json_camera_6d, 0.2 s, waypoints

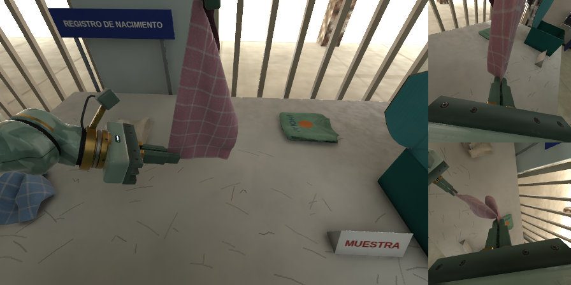R -2 -196 265, 11 30 95, 4 -95 30, 2. L -83 27 399, 79 13 59, 41 61 -68, 2. Base. Head 3 42. Camera 425, 0 -74 -67
{"right": {"position": [-0.002, -0.196, 0.265], "rotation": [-0.993, -0.009, 0.119, 0.045, -0.953, 0.300], "gripper": 0.002}, "left": {"position": [-0.083, 0.027, 0.399], "rotation": [0.450, -0.784, -0.427, 0.407, 0.606, -0.683], "gripper": 0.002}, "base": [0.000, 0.000, 0.000], "head": [0.052, 0.734]}

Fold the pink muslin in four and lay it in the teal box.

{"right": {"position": [-0.002, -0.196, 0.265], "rotation": [-0.993, -0.009, 0.119, 0.045, -0.953, 0.300], "gripper": 0.000}, "left": {"position": [-0.083, 0.027, 0.399], "rotation": [0.450, -0.784, -0.427, 0.407, 0.606, -0.683], "gripper": 0.001}, "base": [0.000, 0.000, 0.000], "head": [0.052, 0.733]}
